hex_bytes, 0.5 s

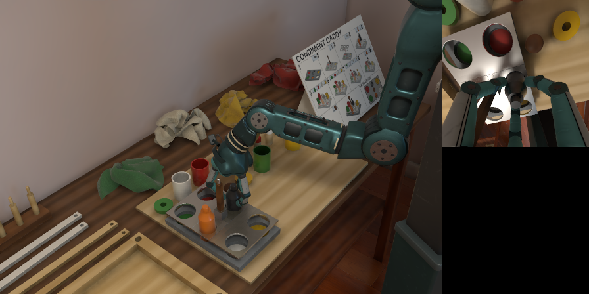R -7 798 895, -1 100 1, 100 1 3, 37, tips 0 -27 152, 24 14 153, -23 13 152. Base. Camera 887, -3 59 81, 100 5 0

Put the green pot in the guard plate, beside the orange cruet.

90387A6DB8008007F18E48007298058AC86980575286A804800800800
